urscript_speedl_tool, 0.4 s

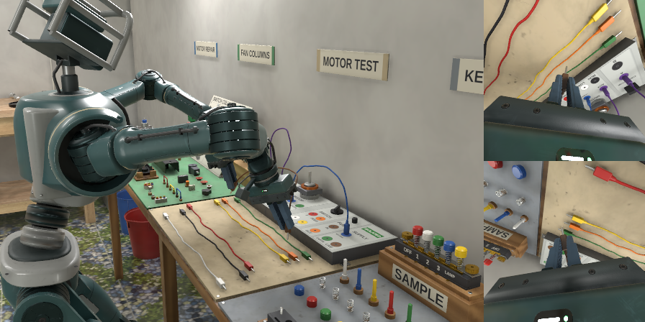R 103 465 1123, 38 92 3, -78 31 55, 11. L -34 465 1445, 27 96 2, 55 -17 82, 11. Base. Camera 572, 0 26 96, 100 1 0

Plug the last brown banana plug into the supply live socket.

speedl(in_tool([-0.085, -0.081, 0.051, 0.00, -0.49, 0.69]), a=5) # right
rq_move(255) # right
speedl(in_tool([-0.281, 0.021, 0.076, -0.01, -0.58, -0.37]), a=5) # left
rq_move(255) # left
set_base([0.000, 0.000, 0.000])
